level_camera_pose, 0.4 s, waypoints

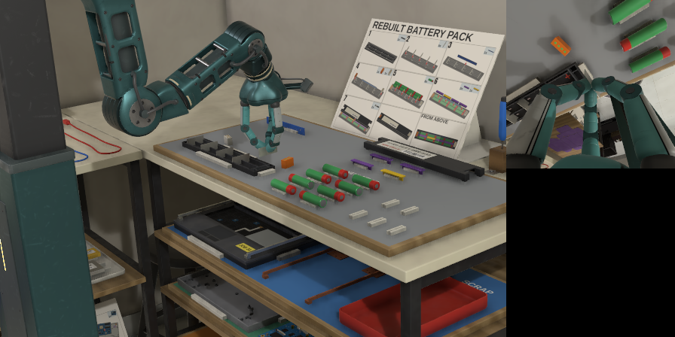R -4 508 1669, 1 100 -1, -44 0 -90, 1, tips 0 -8 152, 9 5 152, -8 4 151. Base. Camera 594, -2 32 95, 100 6 0
R499627667501600499456500410001t500500500i500500500m500500500 B500500500

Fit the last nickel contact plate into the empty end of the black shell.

R494635675500600500456500410000t500503499i496498498m501500500
